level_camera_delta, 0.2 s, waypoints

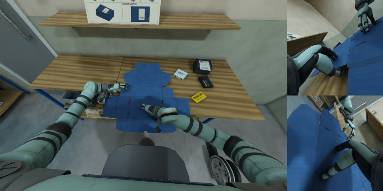R 28 570 261, 1 96 27, -80 -16 57, 81, tips 12 -11 103, 18 89 104, 3 90 105. L -144 551 416, 59 79 17, -76 62 -22, 40, tips 13 -13 104, 18 -65 106, 4 -66 105. Base. Head 3 49. Camera 1363, 0 83 56, 100 1 0

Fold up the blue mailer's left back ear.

R501502503487500501500t501501500i500500500m500500500 L511491500500500500501t500500500i500500500m500500500 B500500500
